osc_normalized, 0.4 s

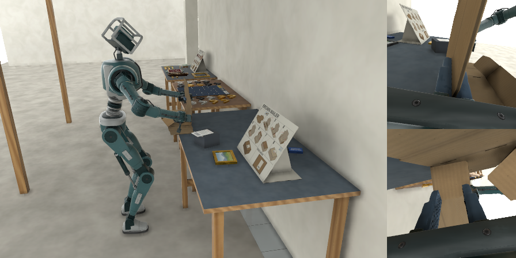R 427 -176 885, 23 88 -41, -97 25 -1, 33. L 486 119 954, -2 -99 13, -100 1 -10, 3. Base. Camera 172 -2210 1567, 14 93 -34, 99 -16 -2

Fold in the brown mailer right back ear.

[0.266, -0.073, 0.274, 0.165, -0.116, 0.338, 0.28, 0.000, 0.000, 0.000, 0.000, 0.000, 0.000, 1.00, 0.000, 0.000, 0.000]
